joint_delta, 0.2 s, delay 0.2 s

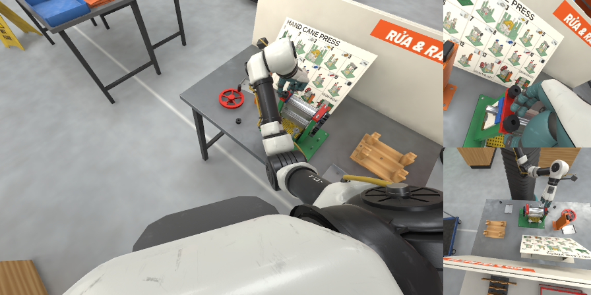R joints 29 9 89 -28 -102 61, 505 -385 218, 0 0 -100, 28 -96 0, 35, tips 14 22 124, 24 71 126, 7 72 125, -10 40 66, -22 39 60. Torso joints 448. Base. Camera 56 -20 733, 47 -12 -87, -25 -97 0

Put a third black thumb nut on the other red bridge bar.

R522491559520480386510t501495500i500505500m500505500r500500500l500500499 B500500500
